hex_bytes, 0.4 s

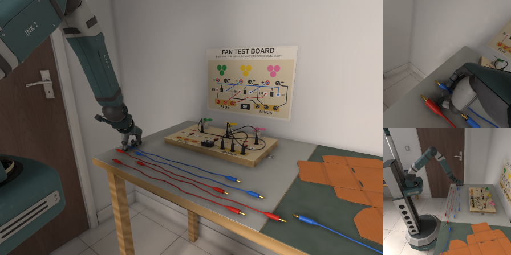R -259 368 874, -23 97 13, 49 0 87, 1, tips 18 35 106, 19 59 108, 6 43 74. Base. Camera 364, -1 31 95, 100 3 0

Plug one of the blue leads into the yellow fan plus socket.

800800800800800800FFF80C87C7B78157797AC8028027DD800800800
